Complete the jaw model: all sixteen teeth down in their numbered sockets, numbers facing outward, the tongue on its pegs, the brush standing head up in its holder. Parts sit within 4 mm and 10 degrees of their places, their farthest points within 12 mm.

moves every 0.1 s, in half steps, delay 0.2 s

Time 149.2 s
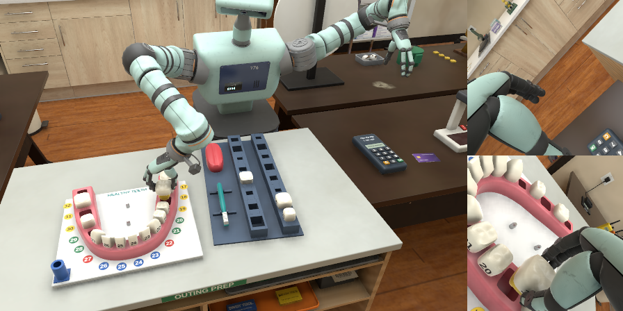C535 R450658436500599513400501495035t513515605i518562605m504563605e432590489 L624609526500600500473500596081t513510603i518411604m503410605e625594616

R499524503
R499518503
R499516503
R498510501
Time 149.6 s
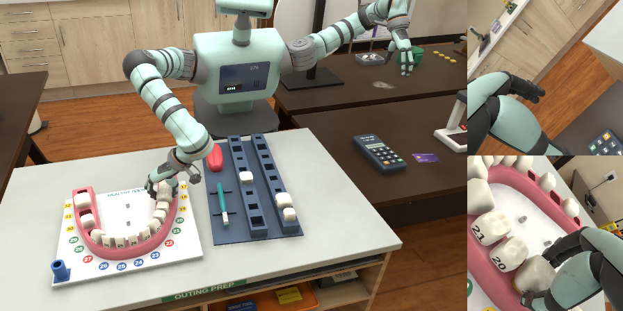C535 R450665436500599512400501495035t512515605i518562605m503563605e432593488 L624609526500600500473500596081t513510603i518411604m503410605e625594617

hold
hold
Rt502517496i500489498m500494498
R499498503t500506499i500496499m500498499
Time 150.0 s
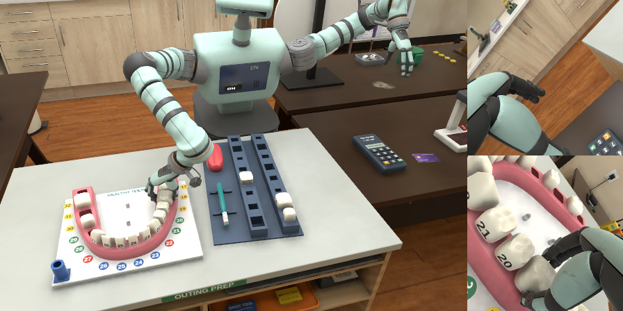C535 R450667435500599513400501495035t512515605i518562605m503563605e432595487 L624609526500600500473500596081t513510603i518411604m503410605e625594616

Rt500499500i500501500m500501500
R498494501t500499500i500501500m500501500
R499486503t500498500i500502500m500502500
R499472503t500498500i500502500m500502500
R499444504t500495500i500506500m500505500
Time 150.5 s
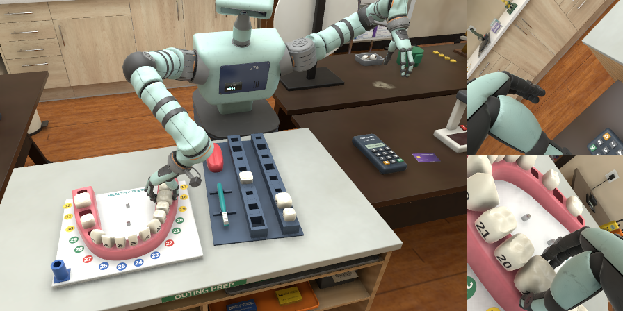C535 R450666435500599513400501495039t512512605i518564605m503564605e432594487 L624609526500600500473500596081t513510603i518411604m503410605e625594616

R503418508498504501500t500494500i500507500m500507500
R511406517498518501500m500505500
R524404530500532500500t501499500i500502500m500502500
R542420544500550500500
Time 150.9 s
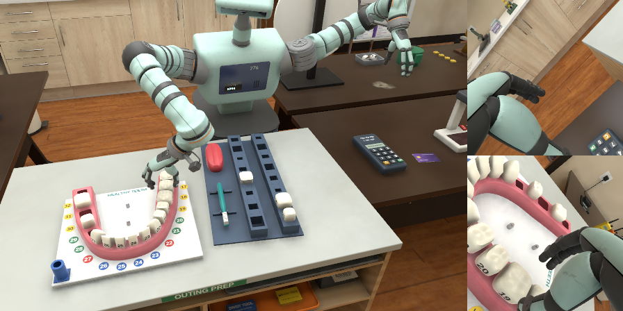C535 R451653436501599512400501498050t512508605i518570605m503570605e432588490 L624609526500600500473500596081t513510603i518411604m503410605e625594617

R557442558498566501500
R569468562498574501500
R574490562498576501500
R578498561499578503500e513528483
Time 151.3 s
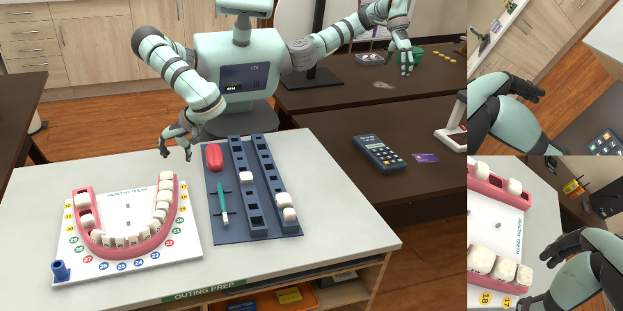C535 R461637447505600508408501538051t513507605i518571605m503571605e439579493 L624609526500600500473500596081t513510603i518411604m503410605e625594616

R581500560501578502500e508534480
R586502554500578500500e506536481
R589502551501578502500e500550477
R589500546501580502500e497558474
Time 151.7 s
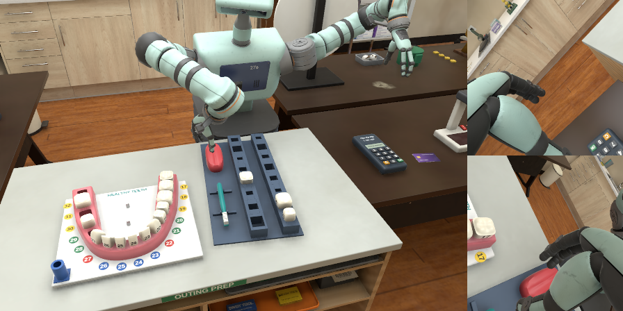C535 R480637459507600503444501583051t513507605i518571605m503571605e441582491 L624609526500600500473500596081t513510603i518411604m503410605e625594617

R590500542502580499500e500556477
R592500537502580499500e503556480
R593498532502580499500e506552483
R593498528502580499500
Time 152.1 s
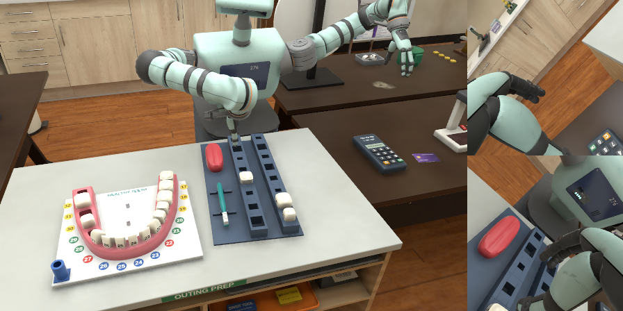C535 R500637468505600498500502600051t513507605i518571605m503571605e441593486 L624609526500600500473500596081t513510603i518411604m503410605e625594617

R591498522502580499500
R589498516504578499500
R588500513504578499500
R584500508502580499500
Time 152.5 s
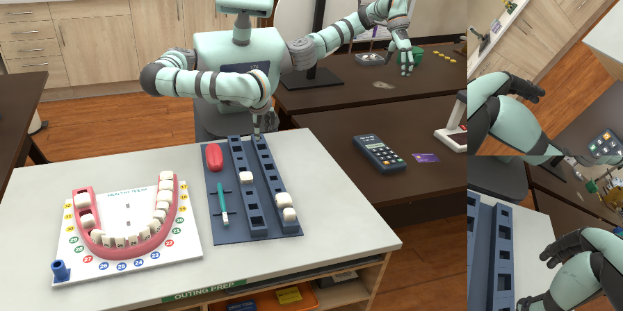C535 R521637473501600497557502582051t513507605i518571605m503571605e443601484 L624609526500600500473500596081t513510603i518411604m503410605e625593617

R579498505504576499500
R565496502503566497500
R549498501501554497500
R530498502501534497500
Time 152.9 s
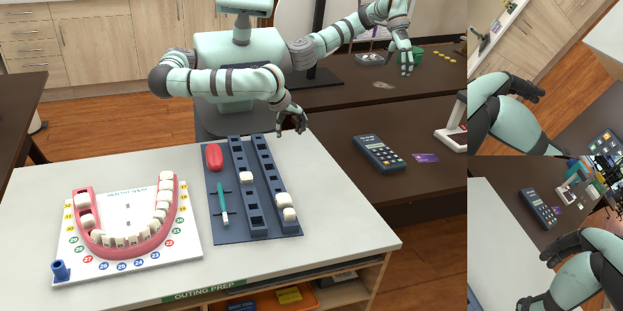C535 R539637475499600499592501538051t513507605i518571605m503571605e448602483 L624609526500600500473500596081t513510603i518411604m503410605e625593617

R513498502501518497500
R502498499499508498500
hold
hold
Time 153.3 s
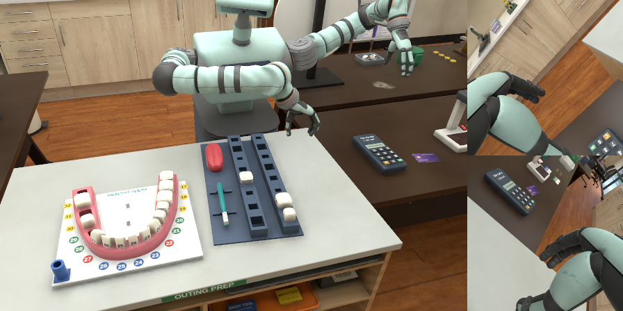C535 R545637474499600500599501516051t513507605i518571605m503571605e451600484 L624609526500600500473500596081t513510603i518411604m503410605e625593617

hold
B500496500
B500485500
B501471501
B502458501
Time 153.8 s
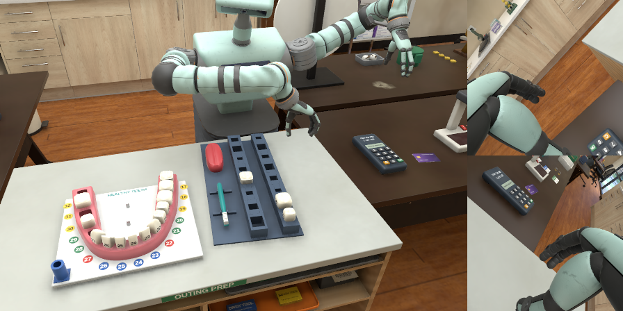C535 R545637474500600500599501516051t513507605i518571605m503571605e451600484 L624609526500600500473500596081t513510603i518411604m503410605e624593616

B501448500
B501445500
B502447501
B501455501
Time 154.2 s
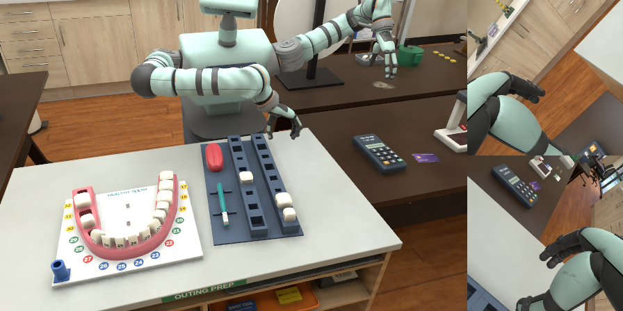C535 R528637469500600500599500516051t513507605i518571605m503571605e433600479 L607609521500600500473500596081t513510603i518411604m503410605e608593611

B501466500
B501481500
hold
hold
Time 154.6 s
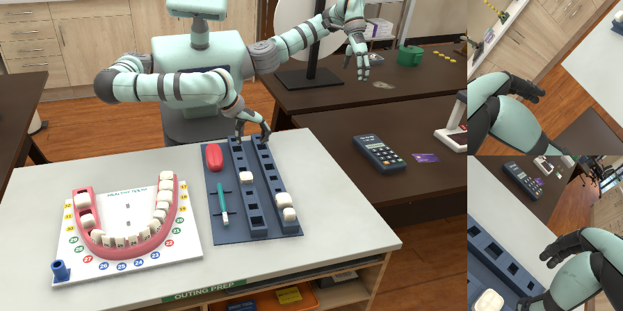C535 R508637463500600500599500517051t513507605i518571605m503571605e415600473 L587608515500600500473500596081t513510603i518411604m503410605e588593606

hold
hold
hold
hold
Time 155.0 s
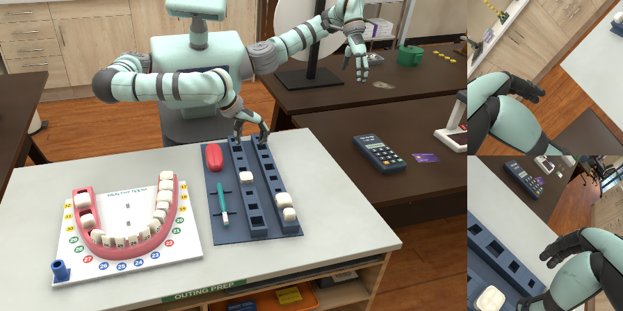C535 R508637463499600500599501517051t513507605i518571605m503571605e414600472 L588609515499600500472500596081t513510603i518411604m503410605e587593606

hold
hold
R499498503 L499498503
R498510501e502516495 L497508499e495498498
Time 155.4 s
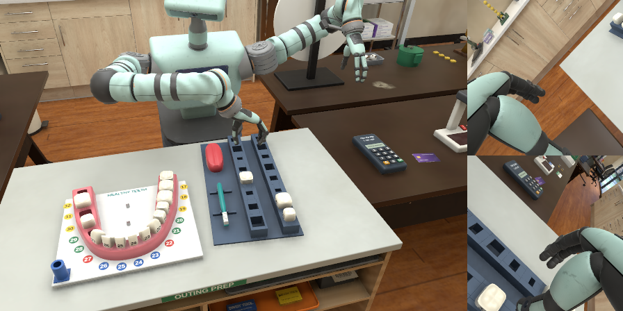C535 R507637463500600500599500517051t513507605i518571605m503571605e414600472 L586609515500600500473500596081t513510603i518411604m503410605e587593605

R497528497502500499500e503538486 L497526497502500499500e484500502
R497544497e503556480 L499542496e475508503
R499550496e501562478 L499548496e468510505
R498546501500500500500e501558478 L497546499e466510506
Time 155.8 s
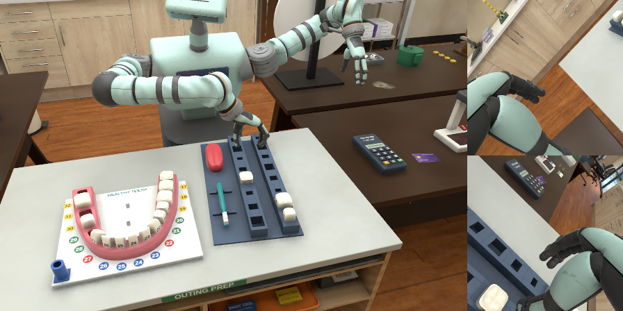C535 R508641463500600500599500517051t513507605i518571605m503571605e414604471 L587612515500600501472499596081t513510603i518411604m503410605e585593606

R497534503e501552480 L497536503e470516500
R496528506e501550480 L496528508e471522498
R496524506e501550480 L496524508e471526498
R498510505e504542482 L496512508498500501500e473524495
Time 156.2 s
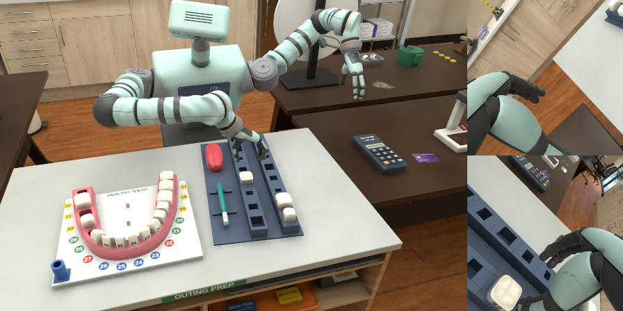C535 R508652462500600501599500516051t513507605i518571605m503571605e413617466 L587623513500600501473499596081t513510603i518411604m503410605e577596608

R498494505497500499500e503520490 L496496508e482510498
Le495498498
hold
hold
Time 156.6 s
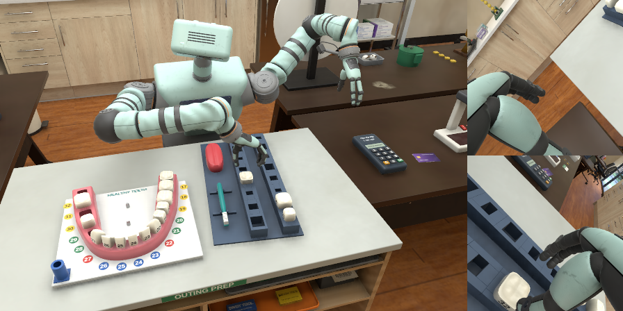C535 R507656462500600500599500516051t513507605i518571605m503571605e413625462 L587627514500600501473499596081t513510603i518411604m503410605e571600609

hold
R496514495
R494528496t500503500i500498500m500497500
R493540498t500505500i500496500m500495500
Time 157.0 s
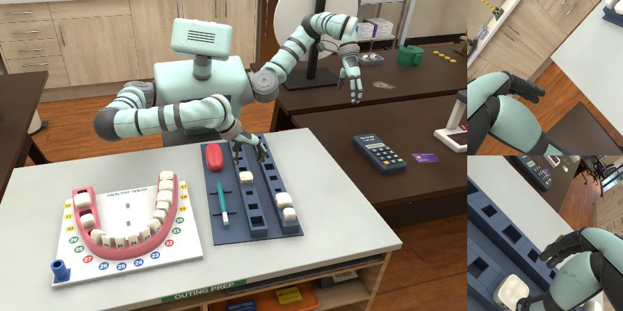C535 R507655463500600500599500516051t513507605i518571605m503571605e413624463 L587626515500600500473500596081t513510603i518411604m503410605e571600609

R493546498t500505500i500495500m500495500
R496544499t500505500i500495500m500495500
R498536501t500504500i500495500m500495500
R498522501t500504500i500495500m500495500
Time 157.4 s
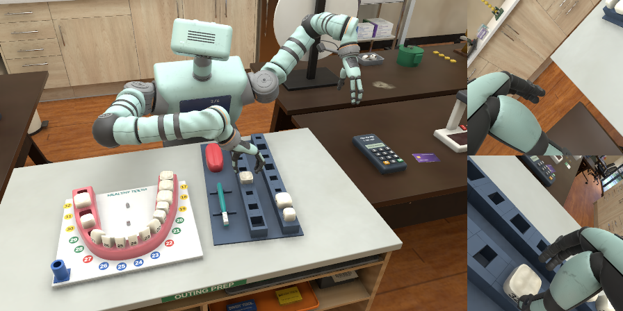C535 R507664462500600500599500517044t513511605i518568605m503567605e412629462 L586626515500600500473500596081t513510603i518411604m503410605e571600609

R496510501t500504500i500495500m500495500
Rt500499500i500494500m500499500
Rt500504499i500497499m500499499
Rt501513498i500493499m500497499
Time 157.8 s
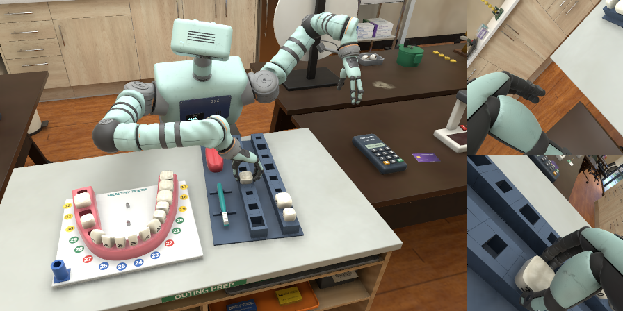C535 R506669462500600500599500516035t513514605i518563606m503562605e411632461 L587626515500600500473500596081t513510603i518411604m503410605e571600609

R498500501t501522495i499488497m500494498
Rt501522495i499487497m500493499
Rt502522494i499485496m500492498
R499492503
R499484503
R498460501
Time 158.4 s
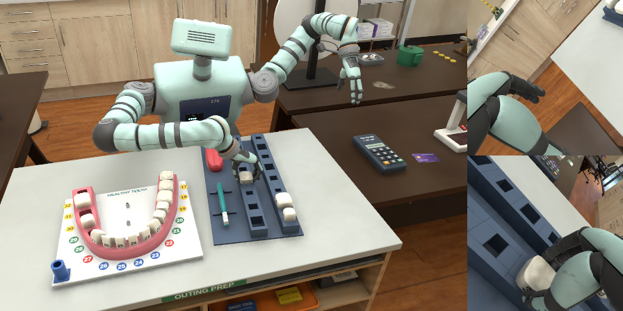C535 R506670462500600500599500516032t513516604i518561605m503561605e411632461 L586626515500600500473500596081t513510603i518411604m503410605e571600609

R496430501
R490414502
R477414500
R450434493500498500500
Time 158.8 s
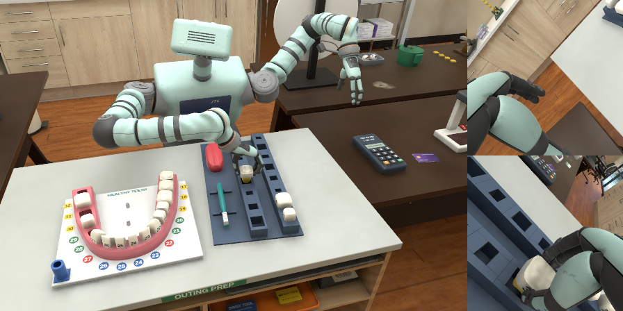C535 R506661462500600500599500516032t513516604i517561605m503561605e412628462 L587627515500600500473500596081t513510603i518411604m503410605e571600609

R419462489500496500500
R394484483500494500500
R378494481500492500500
R372498481503492501500
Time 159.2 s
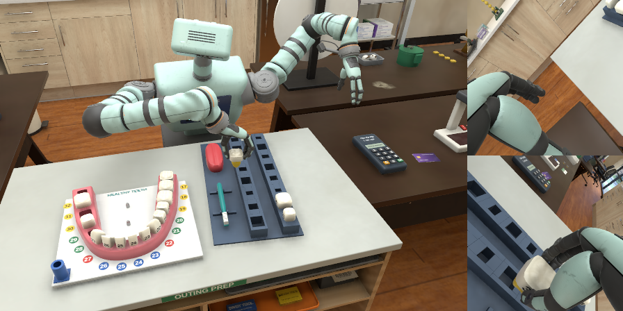C535 R496648460500600500598500518032t513516604i517561605m503561605e403622464 L587627515500600500473500596081t513510603i518411604m503410605e571600609

R372498483503492501500
R372498481501492502500
R370498482501492502500
R370498482501492502500
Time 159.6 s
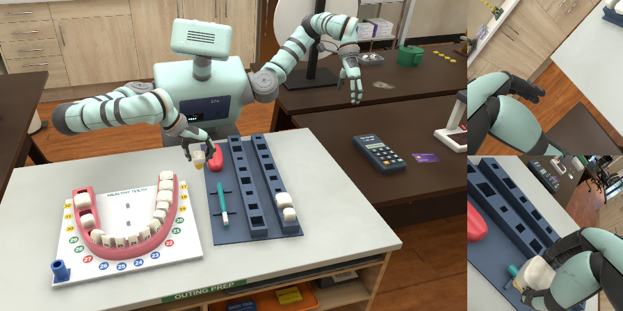C535 R469647456501600500597499524032t513516604i517561605m503561605e381624470 L586626515500600500473500596081t513510603i518411604m503410605e571600609

R370500482501492502500
R372500481501492502500
R372498481501492502500
R372498481501492502500t501522495m501492498
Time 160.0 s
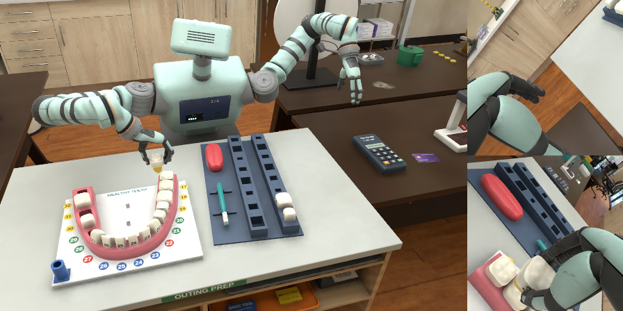C535 R440647451501600500596499529032t513516604i517561605m503561605e362624483 L586626515500600500473500596081t513510603i518411604m503410605e571600609

R372500481499494503500
R376500481499494504500
R384498485501492504500
R406506487501494502500
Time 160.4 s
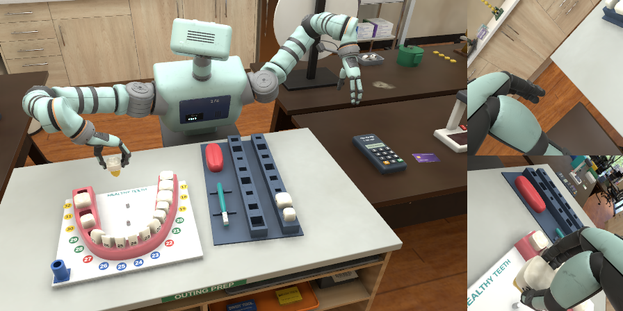C535 R412647447501600500594499534032t513516604i517561605m504561605e353623494 L586626515500600500473500596081t513510603i518411604m503410605e571600609

R437518491
R464524496499498503500
R485524501
R497516503501500502500
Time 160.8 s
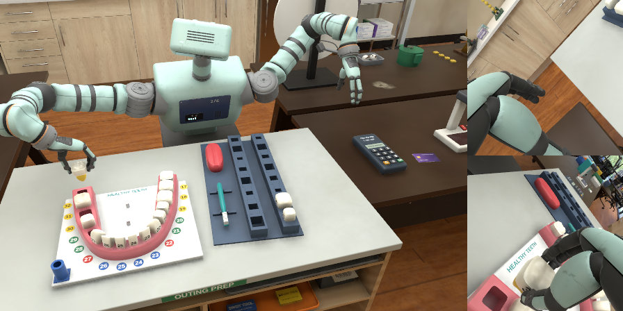C535 R392649443501600500592499538032t513516605i517561605m504561605e350622499 L586626515500600500473500596081t513510603i518411604m503410605e571600609

hold
R501498502
hold
hold
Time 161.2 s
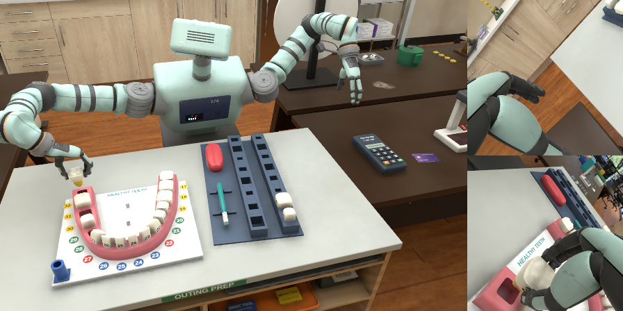C535 R390653443500600500592500539032t513516605i517561605m504561605e349623499 L586626515500600500473500596081t513510603i518411604m503410605e571600609

hold
hold
R503498501
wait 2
R501496502
hold
R501498502
R501506502498498501500
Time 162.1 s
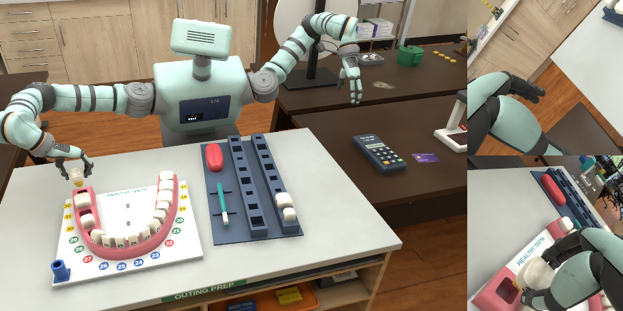C535 R390653443500600500592500539032t513516605i517561605m504561605e350623499 L586626515500600500473500596081t513510603i518411604m503410605e571600609

R501516502496498501500
R501524502
R501530504498500501500
R499534503
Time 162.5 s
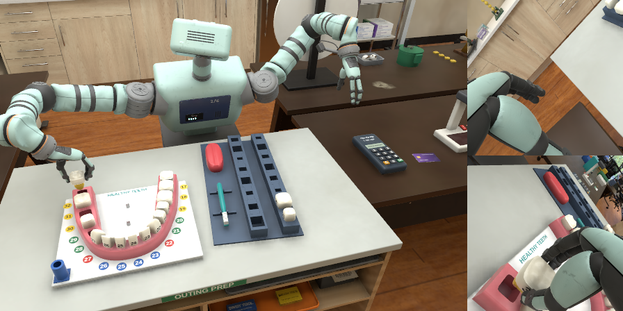C535 R391656443499600499592501540032t513516605i517561605m504561605e349623499 L586626515500600500473500596081t513510603i518411604m503410605e571600609

R499532503
R501528502
R501524502
R501520502
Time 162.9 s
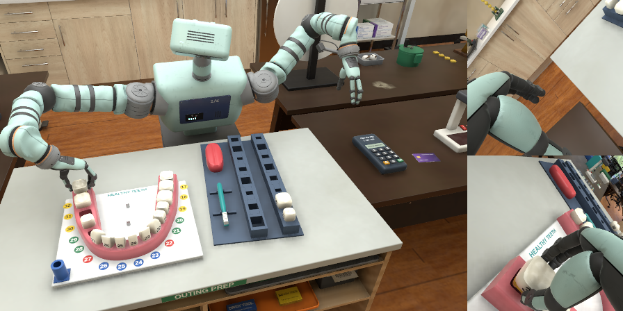C535 R391664443499600498592501539032t513516605i517561605m504561605e349624500 L586626515500600500473500596081t513510603i518411604m503410605e571600609

R501516502
hold
hold
hold
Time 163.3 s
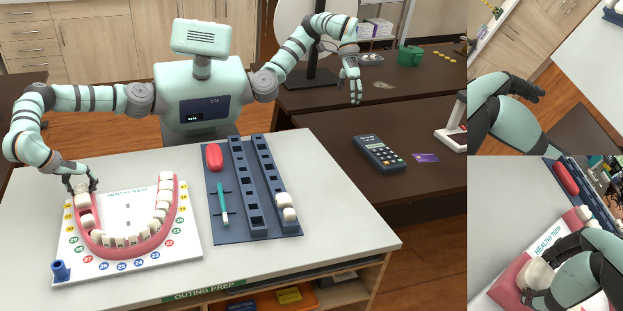C535 R391667443499600498592502539032t513516605i517561605m504561605e348624500 L586627515500600500473500596081t513510603i518411604m503410605e571600608

Rt501512498i500493499m500496499
R501498502t500501500i500500501m500499500
Rt500499500i500501500m500501500
R501494502t500499500i500502500m500502500
R499486503t500499500i500502500m500503500
R499472503t500498500i500503500m500503500
R503452503t500493500i500507500m500507500
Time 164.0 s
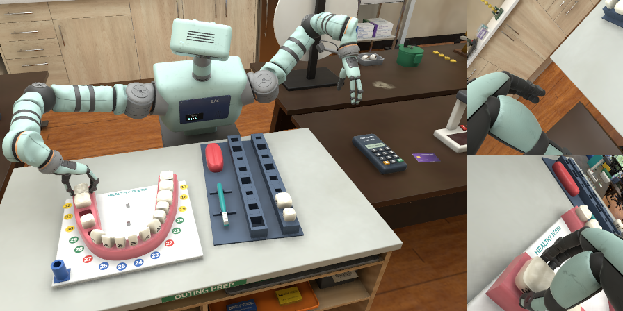C535 R391667443499600498592502539037t513513605i518563605m504562605e348624500 L586626515500600500473499596081t513510603i518411604m503410605e571600608

R510440503t500495500
R530452502m500505500
R553472500497502499500e514494480
R582488498495504498500t500498500i500503500m500503500
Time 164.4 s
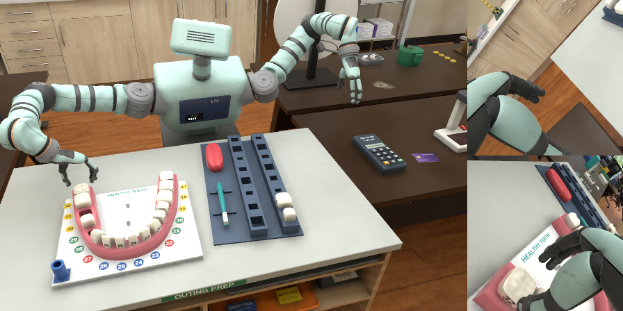C535 R392657443499600498592502539048t512508605i518569606m504569605e349623500 L586626515500600500473500596081t513510603i518411604m503410605e571600609

R606494498495506498500m500503500
R619498499495506498500
R623498500494506496500
R623498498494508496500
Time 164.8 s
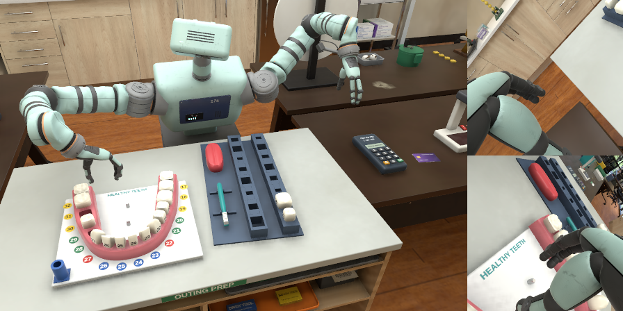C535 R412655442499600495593502536053t512507605i518572606m504572605e353623494 L586626515500600500473500596081t513510603i518411604m503410605e571600609

R625498497494508496500
R625496499493506494500
R625498499493506494500
R625498499494506496500
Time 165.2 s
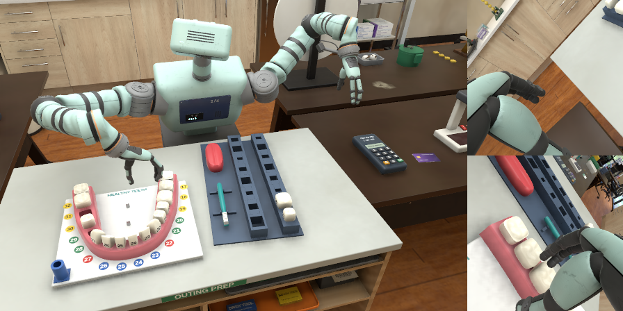C535 R440655441501600491595502531053t512506605i518572606m504573605e362625482 L586626515500600500473500596081t513510603i518411604m503410605e571600609

R625498497492506496500
R625498497492506496500e590496456
R625498499494506496500e597496462
R623498498494508496500
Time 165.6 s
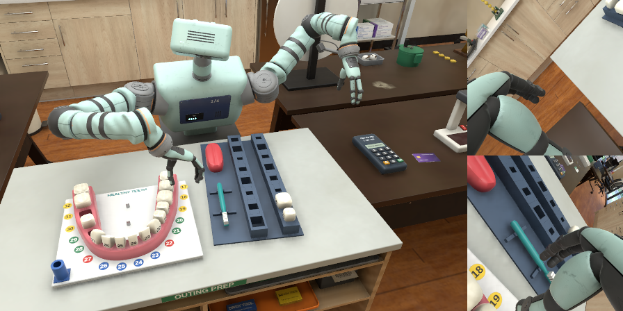C535 R468655440502599487596502527053t512506605i518572606m504573605e379627470 L586627515500600501473499596081t513510603i518411604m503410605e571600609

R623500498492508496500
R625500497492506496500
R625498497492506496500
R623498498492506496500
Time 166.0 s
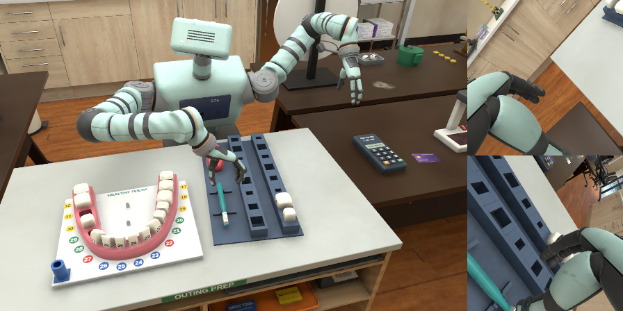C535 R496654439503598482597501522053t512506605i518572606m504573605e402625463 L586627515500600500473500596081t513510603i518411604m503410605e571599609

R616500498492506496500
R599506498494506496500
R578510499494506496500
R549516499
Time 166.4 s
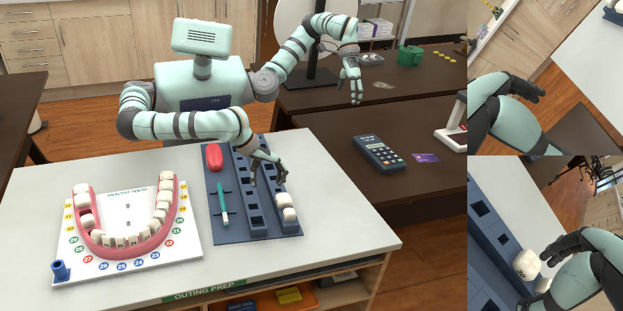C535 R522655438503598478598501518053t512506605i518572606m504573605e428624464 L587627515500600500473500596081t513510603i518411604m503410605e571599609

R523516498
R506510500
hold
hold
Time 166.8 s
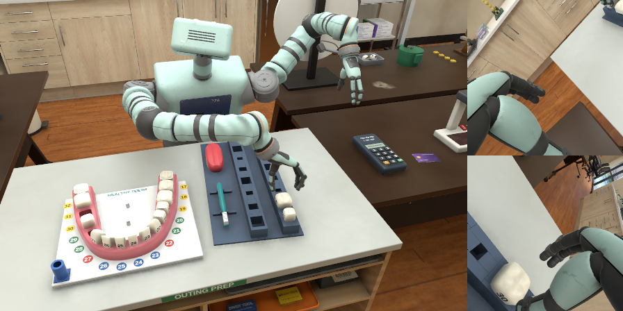C535 R532658438504597477599500516053t512506605i518572606m504573605e440626468 L587627515500600500473500596081t513510603i518411604m503410605e571599609

hold
hold
R496498501
R494498500
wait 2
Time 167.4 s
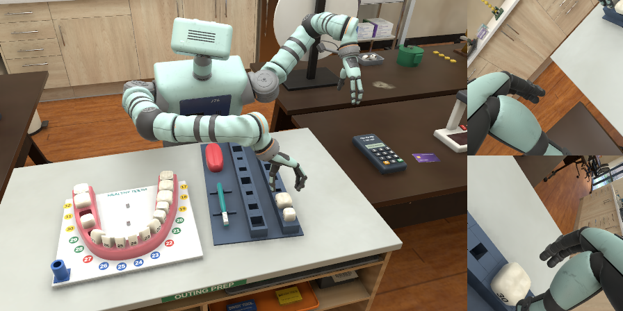C535 R532659438504597476599500516053t512506605i518572606m504573605e440627467 L587627515500600500473500596081t513510603i518411604m503410605e571599609

hold
R496510501
R496524501t500501500i500498500m500497500
R496536501t500503500i500496500m500495500
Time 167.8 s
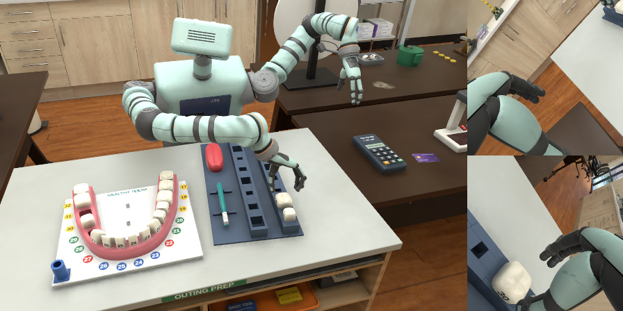C535 R532659438504597476599500516053t512506605i518572606m504573605e440627467 L587627515500600500473500596081t513510603i518411604m503410605e571599609

R496538501i500496500m500495500
R496530501i500495500m500495500
R496516501t500503500i500495500m500495500
R497506503i500495500m500495500
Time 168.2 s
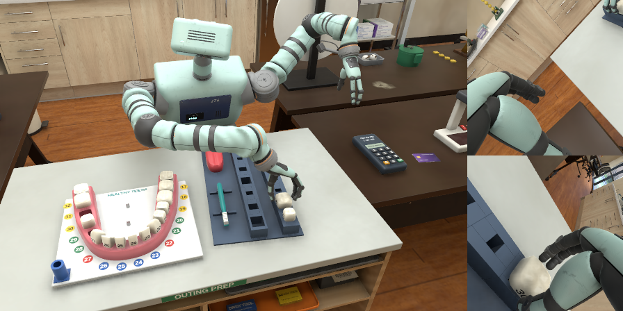C535 R532667437504597476599500516047t513509605i518568606m504568605e439631466 L587627515500600500473499596081t513510603i518411604m503410605e571599609

Rt500503500i500495500m500495500
R499498503498500501500t500503500i500494500m500498500
Rt500504500i500499500m500501500
Rt500501500i500498500m500499500
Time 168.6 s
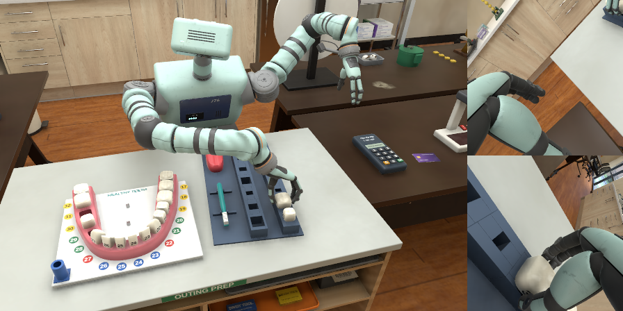C535 R532669438504597476599500516039t513511605i518563606m504563606e438632466 L587627515500600500473500596081t513510603i518411604m503410605e571599609

Rt501509499i500494499m500496499
R496496501t501517496i500488497m500493498
R496486501t502523495i499484496m500492498
R496472501t501521495m500492498
R496444501t501522495i499483496m500491498
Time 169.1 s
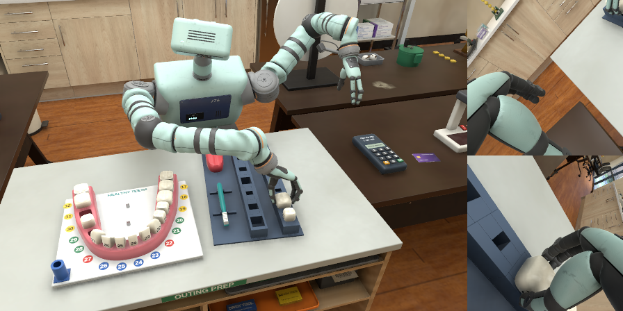C535 R532669437504597476599500516036t513514605i518562605m504562605e439632466 L587627515500600500473499596081t513510603i518411604m503410605e571599609

R492418503
R482412502i500484496
R465424498500498500500
R434450494500496500500
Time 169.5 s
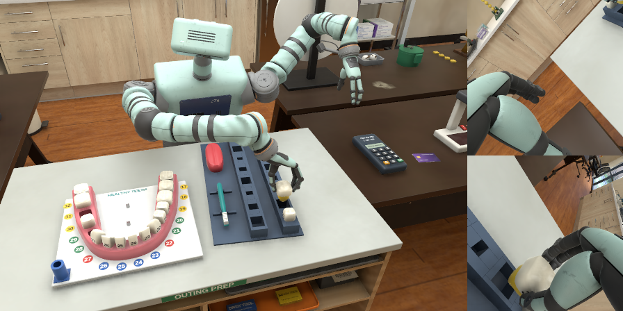C535 R531656437504597476599500516035t513514605i517561605m503561605e439626467 L587627515500600500473500596081t513510603i518411604m503410605e571599609

R403476491500494500500
R381492488502492499500
R373496489502490499500
R371498490501490502500
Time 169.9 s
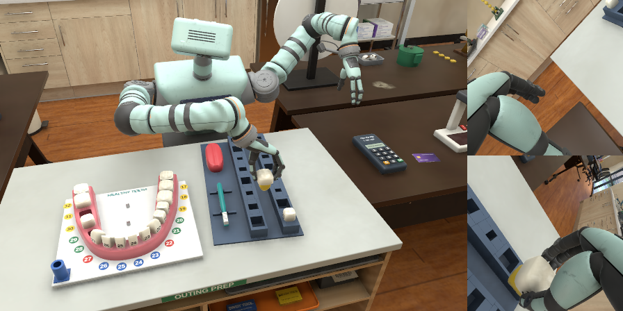C535 R515647435505597475598500520035t513513605i518561605m503561605e427621465 L587627515500600500473500596081t513510603i518411604m503410605e571599609

R368498489501492502500
R368498489501492502500
R368500489501490502500
R369500486503490501500
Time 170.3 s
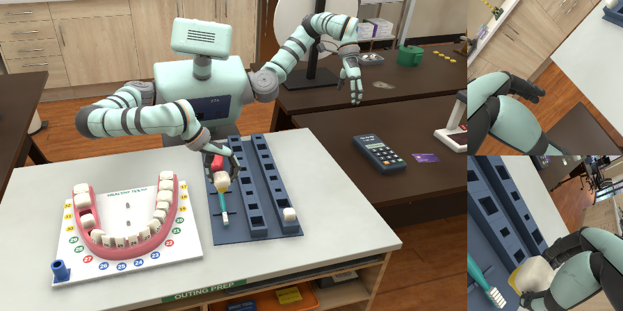C535 R486647432507597476597500526035t513513605i518561605m503561605e401623464 L587627515500600500473500596081t513510603i518411604m503410605e571599609

R369498486503490501500
R368498489501490502500
R368498489501490502500
R370500488501492502500
